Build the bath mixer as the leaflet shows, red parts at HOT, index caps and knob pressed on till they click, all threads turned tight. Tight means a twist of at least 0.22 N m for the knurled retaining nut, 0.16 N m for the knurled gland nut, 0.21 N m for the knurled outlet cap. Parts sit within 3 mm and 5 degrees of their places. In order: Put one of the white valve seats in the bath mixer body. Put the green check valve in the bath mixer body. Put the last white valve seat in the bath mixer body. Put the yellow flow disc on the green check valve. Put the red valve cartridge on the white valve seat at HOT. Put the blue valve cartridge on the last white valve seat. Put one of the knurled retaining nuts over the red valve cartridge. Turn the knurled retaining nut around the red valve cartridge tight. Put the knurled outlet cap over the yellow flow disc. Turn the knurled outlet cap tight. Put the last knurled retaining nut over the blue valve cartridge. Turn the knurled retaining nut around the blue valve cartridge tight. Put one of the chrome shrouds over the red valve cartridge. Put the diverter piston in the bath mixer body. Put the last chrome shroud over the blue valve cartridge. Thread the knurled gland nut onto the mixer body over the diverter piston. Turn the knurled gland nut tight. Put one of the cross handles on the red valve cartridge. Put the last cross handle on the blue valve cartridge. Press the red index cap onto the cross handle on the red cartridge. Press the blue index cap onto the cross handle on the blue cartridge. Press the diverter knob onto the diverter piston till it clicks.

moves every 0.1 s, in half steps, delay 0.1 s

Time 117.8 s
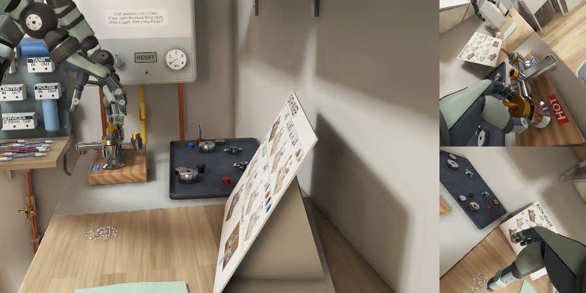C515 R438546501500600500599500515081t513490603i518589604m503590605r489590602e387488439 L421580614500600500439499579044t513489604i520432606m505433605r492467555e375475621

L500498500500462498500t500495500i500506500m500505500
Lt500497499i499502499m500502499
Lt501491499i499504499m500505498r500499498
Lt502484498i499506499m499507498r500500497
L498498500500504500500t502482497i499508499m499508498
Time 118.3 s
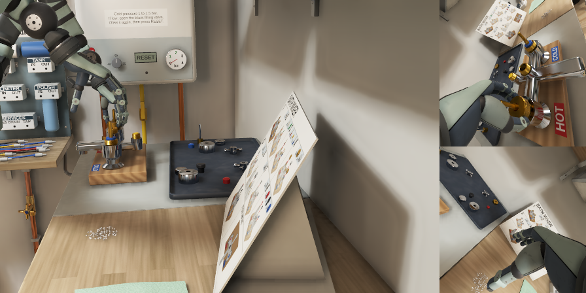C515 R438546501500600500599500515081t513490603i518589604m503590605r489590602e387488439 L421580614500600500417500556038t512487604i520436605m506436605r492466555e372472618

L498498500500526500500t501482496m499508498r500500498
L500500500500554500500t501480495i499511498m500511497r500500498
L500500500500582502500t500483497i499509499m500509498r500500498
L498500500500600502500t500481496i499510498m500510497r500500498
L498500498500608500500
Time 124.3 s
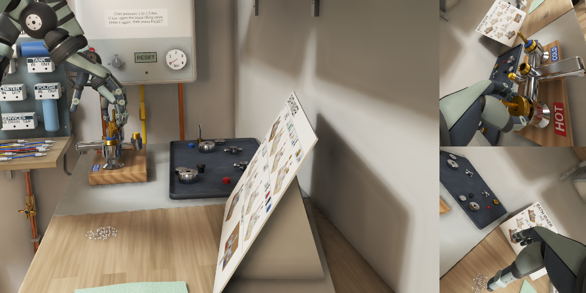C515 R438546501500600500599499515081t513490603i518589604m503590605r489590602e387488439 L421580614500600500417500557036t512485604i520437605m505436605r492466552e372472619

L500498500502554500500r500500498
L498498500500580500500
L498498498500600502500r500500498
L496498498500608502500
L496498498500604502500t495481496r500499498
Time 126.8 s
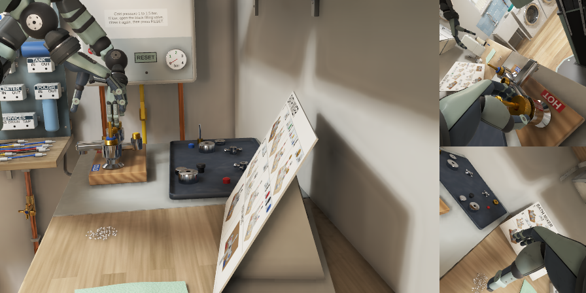C515 R438546501501600500599499515081t513490603i518589604m503590605r489590602e387488439 L421580614500600500486500599035t515485604i520437605m504438605r491463547e381479623

hold
L498498498t496486497i499507498m501506498
Lt499498500i500501500m500501500
Lt500501500i500499500m500499500
hold
L498498500t499500500i500499500m500499500
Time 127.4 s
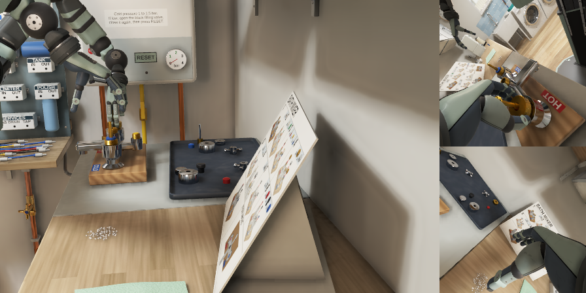C515 R438546501500600500599499515081t513490603i518589604m503590605r489590602e387488439 L421580614500600500487500599038t516487605i520436605m504437605r491463547e381479623

Lt499500500i500499500m500499500
Lt499503500i500496500m500496500
Lt498504500i500496500m501494500r500502503
Lt497503500m501496500r500501504
Lt498500500r500501504
Lr500501505
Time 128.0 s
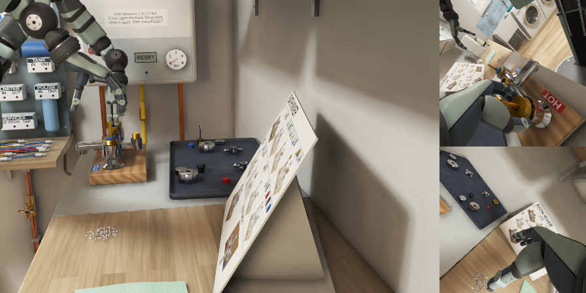C515 R438546501500600500599499515081t513490603i518589604m503590605r489590602e387488439 L421580614500600500487500599047t514491605i520432605m505431605r491465549e381479623

hold
L498498500r501501503
hold
Lr500500501
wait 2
L498478500
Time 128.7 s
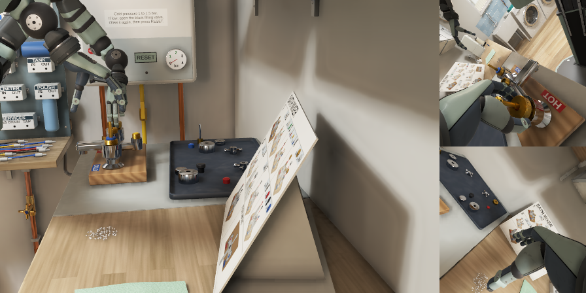C515 R438546501500600500599499515081t513490603i518589604m503590605r489590602e387488439 L421580614500600501487499599046t513490605i520431605m505431605r491466555e381479623

L498456498
L502434494500492500500
L506426492500484500500
L504450494500488500500e452482516
Le458500542
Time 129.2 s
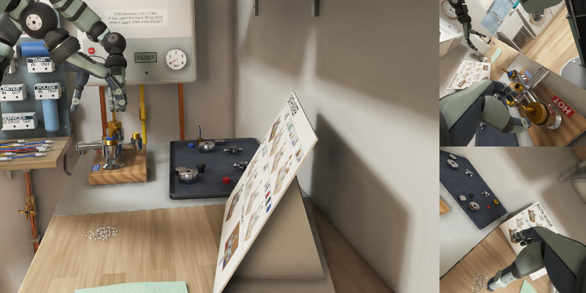C515 R438546501500600500599499515081t513490603i518589604m503590605r489590602e387488439 L423566613500600501480499598046t513490605i520431605m505431605r491466555e373473621

Le464510550
Le466516550
Le468520550
Le472524550
Le476528548
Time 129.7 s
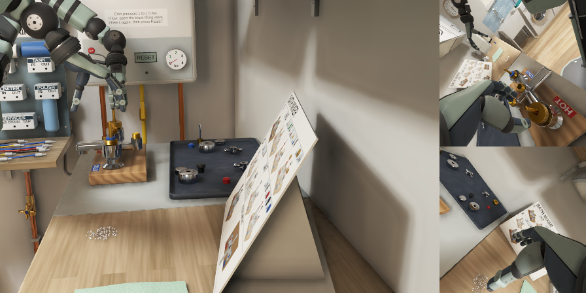C515 R438546501500600500599500515081t513490603i518589604m503590605r489590602e387488439 L423565613500600500480500598046t513490605i520431605m505431605r491466555e362476634

Le480532546
Le484536544
Le488538542
Le492540540
L498498498e496542536
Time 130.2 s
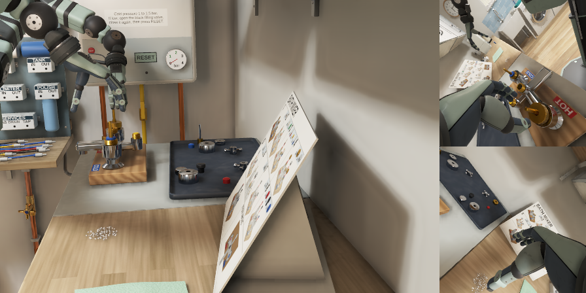C515 R438546501500600500599499515081t513490603i518589604m503590605r489590602e387488439 L423565613500600500480500598046t513490605i520431605m505431605r491466555e356485646

L510498488500482500500t499496500i500504500m500503500e498544534
L532498472500450500500i499502500m500501500e502534524
L546504460500428500500t500489499i499505500m500505500r500500499
L554518454500418498500t500499500i500502500m500502500r500500501
L556528450500414498500t500495500i500503500m500503500r501500500
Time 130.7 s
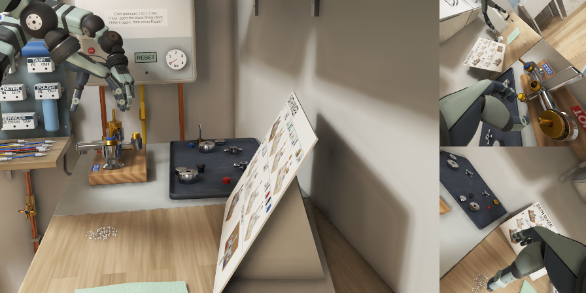C515 R438546501501600500599499515081t513490603i518589604m503590605r489590602e387488439 L431566607499600501444499583036t513484604i520435605m505434605r491466555e356494654

L556530450500414498500t500503500i501500500m501500500r500500501
L556532452500414498500m501500500
L556532452498414498500i500499500m500499500
L556532450498414498500
L556532450500414498500m499500500
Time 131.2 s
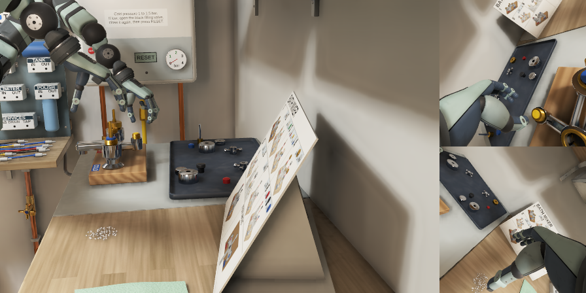C515 R438546501500600500599499515081t513490603i518589604m503590605r489590602e387488439 L446574595499600500401499516038t513486604i520436605m506435605r491466556e375487639

L556532450500416498500
L556532452500416496500
L556534454500414498500
L554536454500414498500
L548538458500424498500
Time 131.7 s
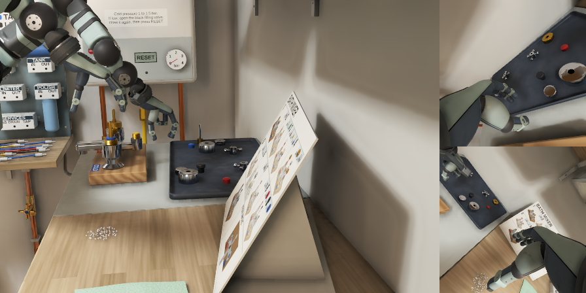C515 R438546501501600500599499515081t513490603i518589604m503590605r489590602e387488439 L462584582499600500420499440038t513486604i520435605m505435605r491466556e400490600

L540542464500436498500
L528544476500456498500
L512542488500476498500
L504530498
L500512502500498498500
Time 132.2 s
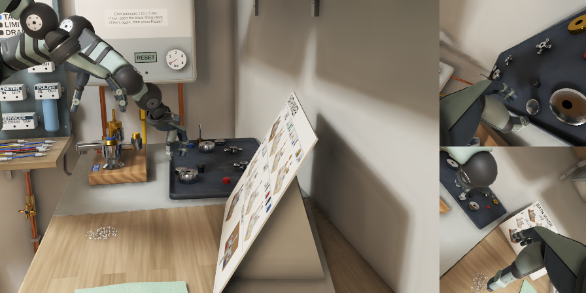C515 R438546501500600500599500515081t513490603i518589604m503590605r489590602e387487439 L471596575500600500454500411038t513486604i520435605m505435605r491466556e409511576

hold
hold
hold
hold
hold
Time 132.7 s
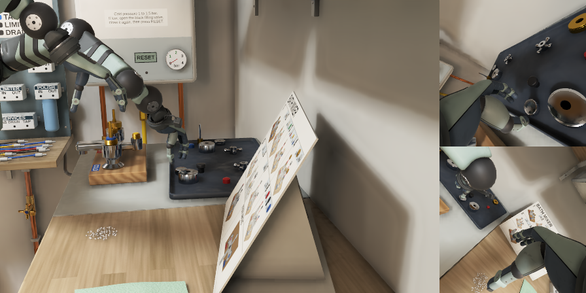C515 R438546501500600500599499515081t513490603i518589604m503590605r489590602e387488439 L471596575500600500454500411038t513486604i520435605m505435605r491466556e409513575

hold
hold
hold
L496498504
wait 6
L506514496
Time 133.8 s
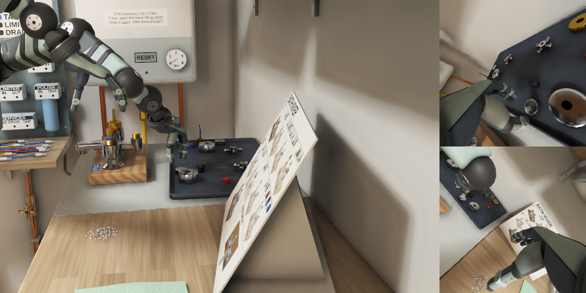C515 R438546501500600500599499515081t513490603i518589604m503590605r489590602e387488439 L471596575500600500454500411038t513486604i520435605m505435605r491466556e409513575

L514530492
L510538492
L504534496t500498500i500502500m500501500
L500520500t500495500i500505500m500505500
L498506502498500500500i500505500
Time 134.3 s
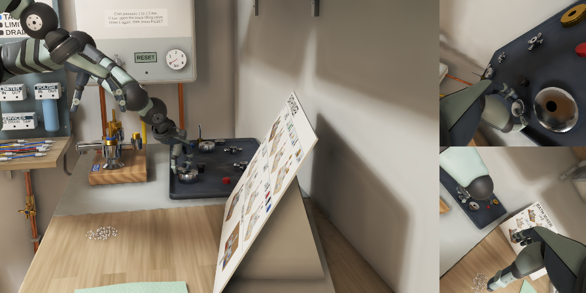C515 R439546501500600500599500515081t513490603i518589604m503590605r489590602e387488439 L474604573500600500454500411037t513485604i520436605m505436605r491466556e410521572

L496500502t500496500i500505500m500505500
L496500502500500500500t500496500i500505500m500505500
Lt500496500i500505500m500505500
Lt499500500i500501500m501500500
Lt500493499i499503499m500503499r500500499
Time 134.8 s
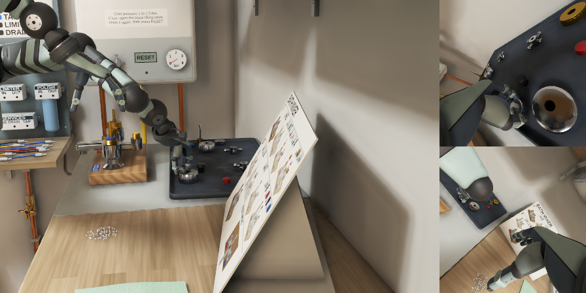C515 R438546501501600500599499515081t513490603i518589604m503590605r489590602e387487439 L474605573500600500454500411027t513481605i520443606m505442606r491466556e410522572

Lt501485496i499506498m500506497r500500497
Lt502481495i499508498m500509497
Li499508498m500508497
Lt502482495i499510498m500510497r500500498
Lr500500498
L496494504r500500498
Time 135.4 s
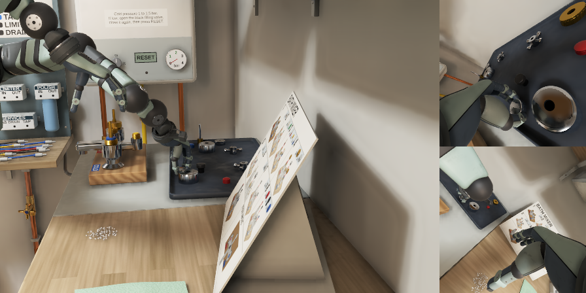C515 R438546501500600500599499515081t513490603i518589604m503590605r489590602e387488439 L474605573500600500454500411024t513479604i520444605m505442605r491466552e410522572

L494478506500506500500
L488460510500514500500r500500498
L476450516500534500500e494426562
L466446524500552500500e486410588
L456448530500566500500r500499498
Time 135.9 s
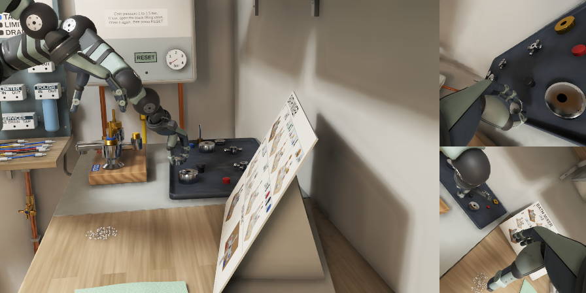C515 R438546501500600501599500515081t513490603i518589604m503590605r489590602e387488439 L471596575500600500438500421024t513480604i520444606m505442605r491466549e409511579

L448454534500578502500
L444458534500584502500
L442460534500586502500
L444460534500586502500i498509497m500509497r500499499
L444460536498586502500e420488638
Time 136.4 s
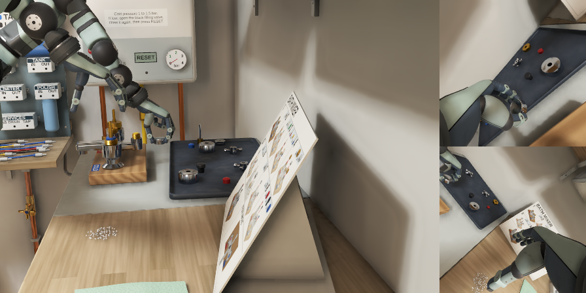C515 R438546501500600500599499515081t513490603i518589604m503590605r489590602e387488439 L457584584500600501401500485024t513480604i520444606m505442605r491465548e397489609

L446462536498588502500e418506630
L446464536500588500500e420514608
L450470534500580500500e434518578
L456482528500570502500e454520554
L468502520502552502500
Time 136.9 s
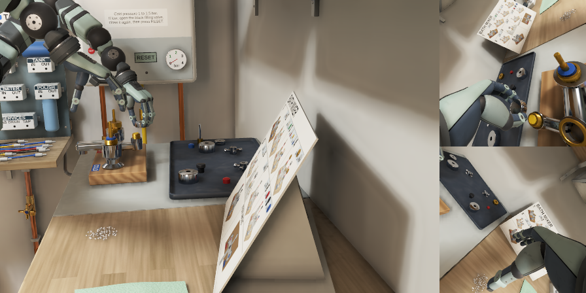C515 R438546501500600500599499515081t513490603i518589604m503590605r489590602e387488439 L443575593501600500420501559024t513480604i520444605m506442605r491464547e375488640

L482522512502530502500
L492524506500514502500
L496512502
hold
L496498500500500500500
